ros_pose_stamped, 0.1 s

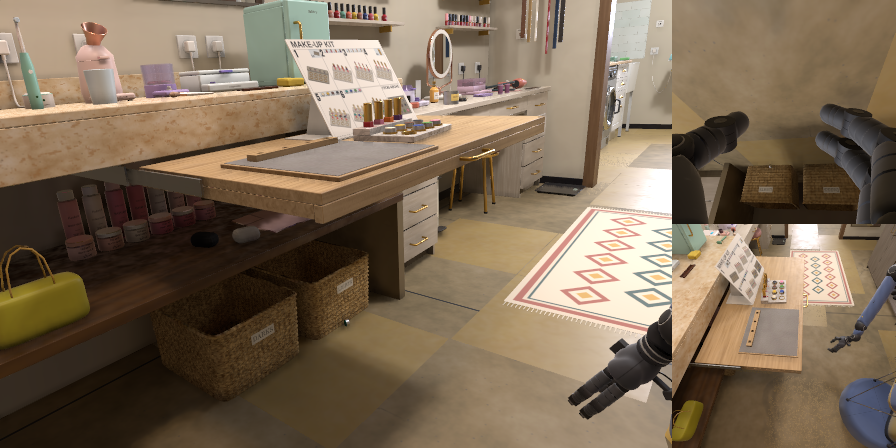R 598 -195 294, 49 18 -85, -36 93 -1, 70, tips 0 -47 177, 15 45 178, -15 45 178. Base. Camera -96 502 987, 93 -21 -31, -24 -97 -7
pose: {position: {x: 0.5975, y: -0.1950, z: 0.2937}, orientation: {x: -0.178, y: 0.945, z: 0.046, w: 0.269}}
gripper: {position: 0.0701}
thumb: {thumb_x: 0.0000, thumb_y: -0.0473, thumb_z: 0.1769}
index: {index_x: 0.0152, index_y: 0.0454, index_z: 0.1780}
middle: {middle_x: -0.0152, middle_y: 0.0453, middle_z: 0.1779}
base: {forward: 0.0000, left: 0.0000, turn_left: 0.000}

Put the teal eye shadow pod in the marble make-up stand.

pose: {position: {x: 0.5978, y: -0.1953, z: 0.2733}, orientation: {x: -0.178, y: 0.945, z: 0.046, w: 0.269}}
gripper: {position: 0.0703}
thumb: {thumb_x: 0.0000, thumb_y: -0.0474, thumb_z: 0.1764}
index: {index_x: 0.0152, index_y: 0.0453, index_z: 0.1777}
middle: {middle_x: -0.0152, middle_y: 0.0453, middle_z: 0.1778}
base: {forward: -0.0001, left: 0.0001, turn_left: 0.000}
